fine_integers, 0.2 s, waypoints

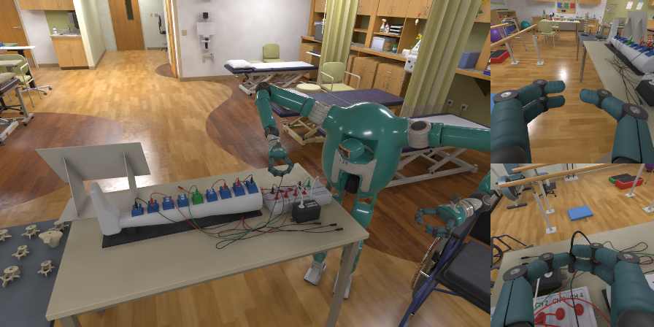R 453 -245 242, 64 58 -50, 64 -76 -6, 2, tips 0 -11 129, 12 8 130, -12 9 131. L 524 310 253, 69 -67 -28, -70 -72 -1, 19, tips 0 19 130, 12 -17 130, -12 -17 130. Base. Camera 1488 156 912, -76 -44 -49, -51 86 2
45337,-24510,24163,-22972,-7884,-12823,187,0,-1071,12913,1151,775,12994,-1152,877,13057,52403,30959,25306,20422,-8412,15434,1874,0,1869,12964,1152,-1726,13048,-1151,-1703,13048,0,0,0

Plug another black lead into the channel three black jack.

38534,-28525,22836,-18962,-7558,-16562,0,0,494,11696,1151,-587,12150,-1152,-597,12170,52436,30897,25239,20400,-8439,15442,1859,0,1956,13003,1151,-1772,13052,-1152,-1743,13063,-15,12,-1
